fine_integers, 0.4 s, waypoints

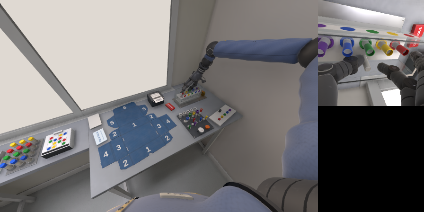R 867 -382 106, 6 34 -94, -41 87 29, 60, tips 0 -25 177, 15 91 178, -15 25 178. Base. Camera 138 -20 667, 70 -10 -71, -14 -99 0
86700,-38166,10616,-6026,29075,4964,5990,0,-2467,17688,1517,9069,17829,-1517,2476,17842,0,0,0

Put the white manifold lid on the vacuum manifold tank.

86637,-38497,15661,-6025,29078,4963,5878,0,-2365,17664,1517,9059,17836,-1517,2464,17848,1,2,0
